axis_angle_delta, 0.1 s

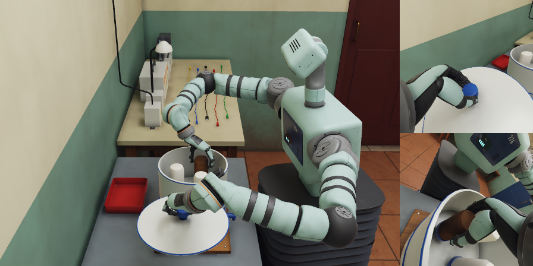R 400 -99 257, 0 0 -100, -80 60 0, 62, tips 13 2 105, 18 76 105, 3 77 105. L 516 304 367, -18 -47 -86, -93 36 0, 27, tips 13 -18 104, 17 -57 105, 3 -58 105. Base. Camera 615 1195 1081, -14 -87 -47, -99 16 0

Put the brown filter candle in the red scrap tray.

right position: 0.0 0.0 0.0; rotation: -0.70 0.71 0.02 0.1; gripper: 6.2; thumb: 0.0 0.0 0.0; index: 0.0 0.0 0.0; middle: 0.0 0.0 0.0
left position: 0.0 0.1 0.0; rotation: -0.75 0.52 0.41 0.1; gripper: 1.2; thumb: 0.2 -1.6 -0.4; index: 0.0 1.1 -0.3; middle: 0.0 0.4 -0.2
base: 0.0 0.0 0.0
